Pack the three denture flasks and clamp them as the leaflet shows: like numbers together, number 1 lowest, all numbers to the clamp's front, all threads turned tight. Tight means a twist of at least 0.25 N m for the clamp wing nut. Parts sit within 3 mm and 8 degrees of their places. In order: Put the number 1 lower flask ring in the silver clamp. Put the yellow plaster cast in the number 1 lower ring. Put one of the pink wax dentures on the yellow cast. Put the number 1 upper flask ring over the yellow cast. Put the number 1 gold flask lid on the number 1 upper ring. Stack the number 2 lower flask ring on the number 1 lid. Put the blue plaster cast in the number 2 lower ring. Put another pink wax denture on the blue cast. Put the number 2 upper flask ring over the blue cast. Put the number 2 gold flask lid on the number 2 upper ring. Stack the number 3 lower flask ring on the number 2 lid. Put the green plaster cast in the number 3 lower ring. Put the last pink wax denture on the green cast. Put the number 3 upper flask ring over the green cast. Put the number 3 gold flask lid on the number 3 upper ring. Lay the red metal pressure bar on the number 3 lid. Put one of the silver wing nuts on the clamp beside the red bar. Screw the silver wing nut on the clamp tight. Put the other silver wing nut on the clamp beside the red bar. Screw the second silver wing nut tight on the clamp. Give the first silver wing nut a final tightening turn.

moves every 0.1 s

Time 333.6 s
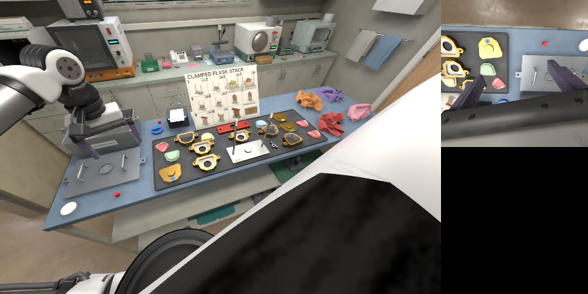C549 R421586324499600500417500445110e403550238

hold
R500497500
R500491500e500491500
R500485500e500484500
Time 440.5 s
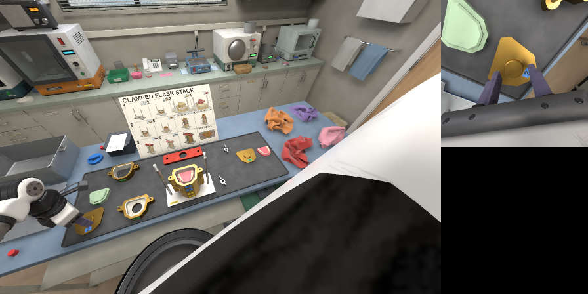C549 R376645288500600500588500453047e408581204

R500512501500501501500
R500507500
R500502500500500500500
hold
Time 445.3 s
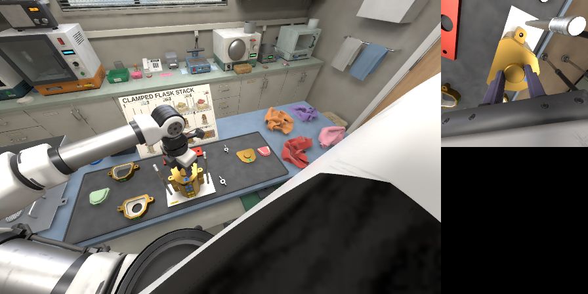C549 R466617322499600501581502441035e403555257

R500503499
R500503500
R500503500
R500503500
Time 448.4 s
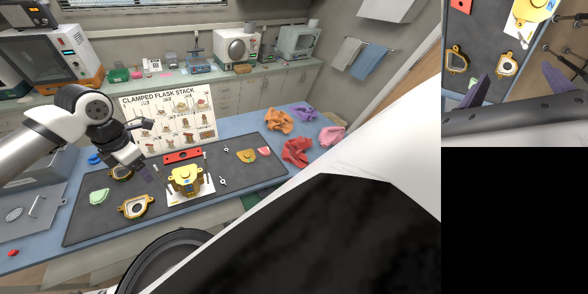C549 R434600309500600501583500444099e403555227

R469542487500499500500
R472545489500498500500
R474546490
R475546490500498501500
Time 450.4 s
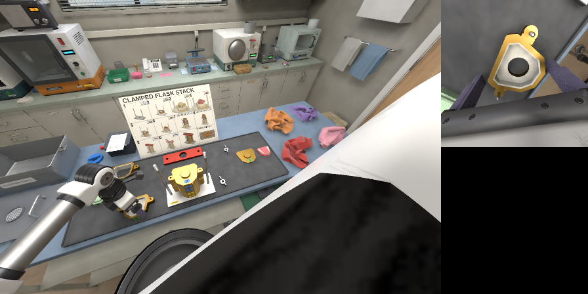C549 R414648301499600500584501446110e405581211

R500500500500500499477
hold
hold
hold
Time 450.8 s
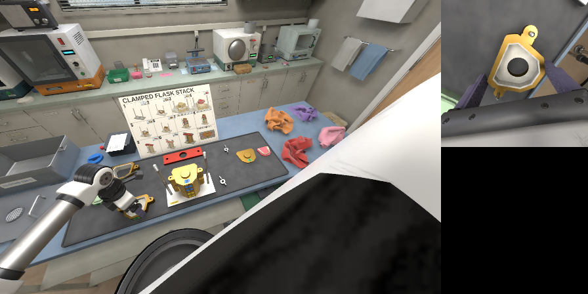C549 R414648301500600500584500446099e405582211

hold
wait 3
R501486500
R502471501
R504457502
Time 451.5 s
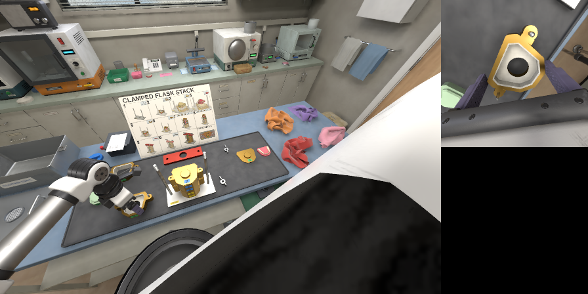C549 R414642301500600500584500447099e405578211

R506448502e500476504
R507445503e500475505
R507445503e500476506
R508445503e501474507
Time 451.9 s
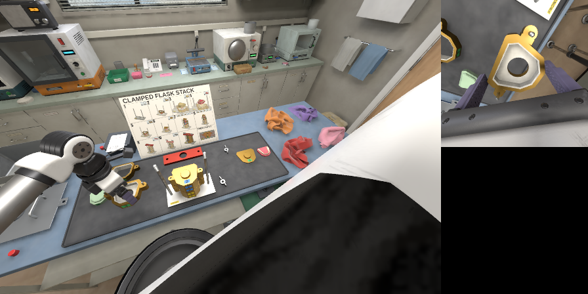C549 R418616302500600500584500446099e405568213

R509446504
R511446505
R514447506
R521452509
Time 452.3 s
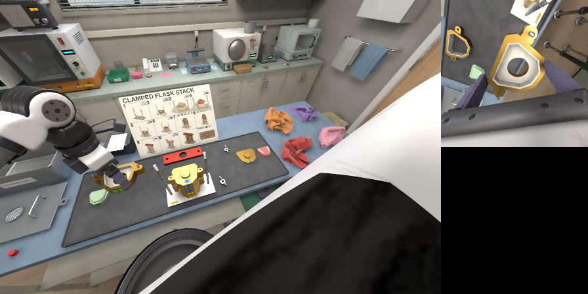C549 R423593305500600500585500447099e406555217

R529458512
R538468516
R544478518
R548488520
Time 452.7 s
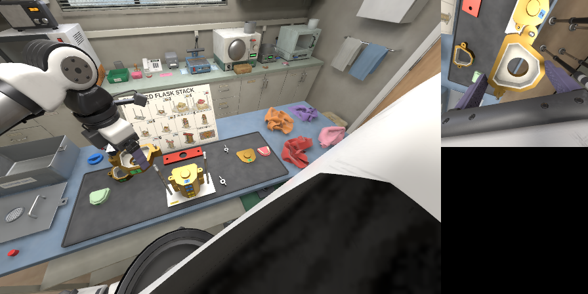C549 R441581312500600500584500446099e407544228

R549496521
R549505520e498496545
R546513518e497504546
R532528513e494516537
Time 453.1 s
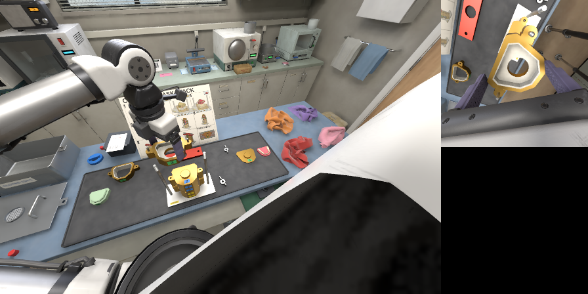C549 R461585320500600500584500446099e407540247

R517542507e490529525
R507549503e489531513
R502549501
R500539499
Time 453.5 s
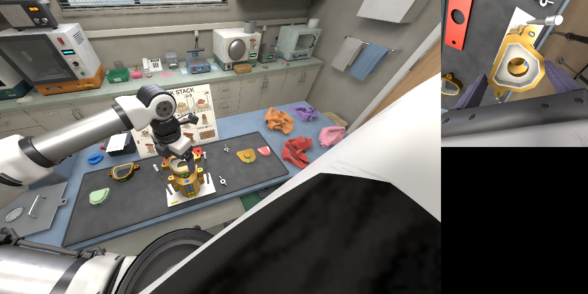C549 R464606322500600500584500446099e404551254

R500527499500501500500
R500513499
hold
hold
hold
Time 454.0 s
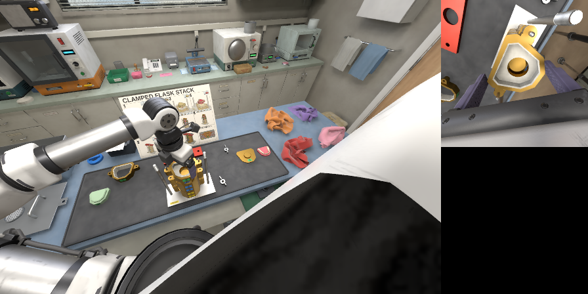C549 R464612322500600500584500446099e403554255

R499499500
R499501500501499499500
R500502500
R500502499
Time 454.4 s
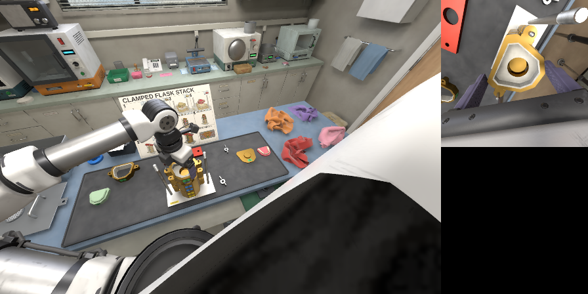C549 R464613322501600501584500446099e402555254

R500503499
R500503500
R500503500
R500503500
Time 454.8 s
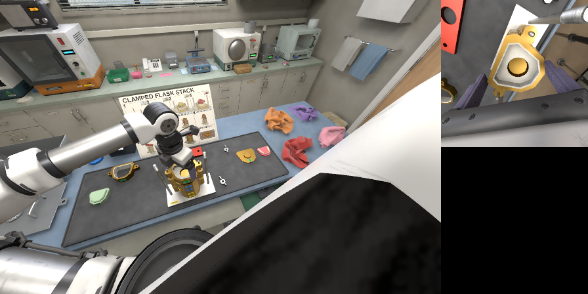C549 R464615321501600501584500446099e402556254

R500503500
R500502500
R500502500
hold
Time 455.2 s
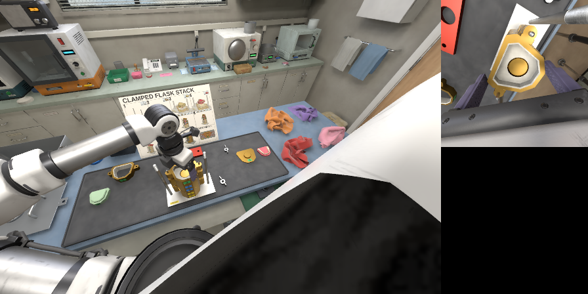C549 R464616322501600501584500446099e402556255

R500498500
hold
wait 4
R500499500500500500511
R500500500
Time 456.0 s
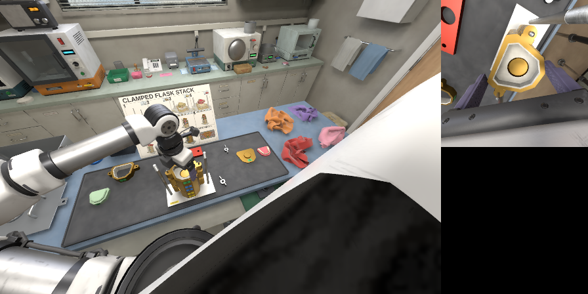C549 R464616322501600501584500446099e402556254

hold
hold
hold
R500492499
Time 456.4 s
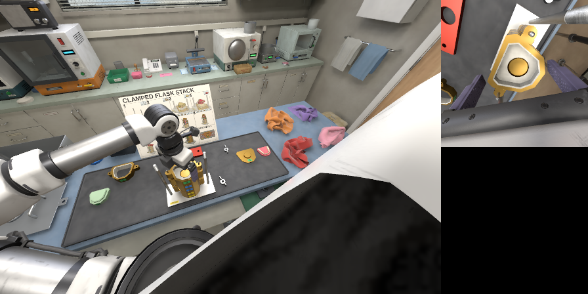C549 R464616322501600501584500446110e402556254

R500480499
R497467500
R491456500
R480454498
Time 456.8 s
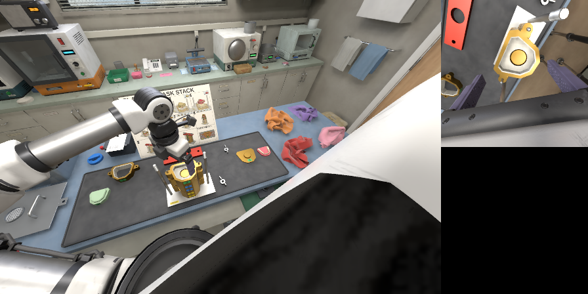C549 R462602321501600501585500447110e403551252

R468460496
R458471496
R450483495
R446494495
